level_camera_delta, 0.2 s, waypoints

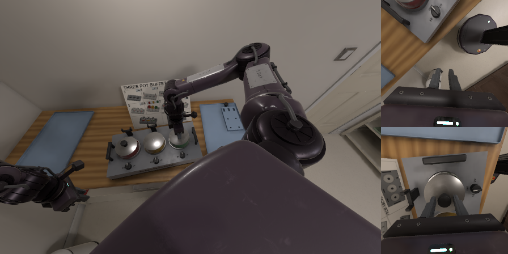R -65 609 381, 0 100 0, 23 0 -97, 43. L -407 546 61, 0 100 0, 75 0 -66, 20. Base. Head -45 55. Camera 763, 0 82 57, 100 0 0

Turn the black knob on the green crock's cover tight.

R500500500500498500500 L500500500 B500500500
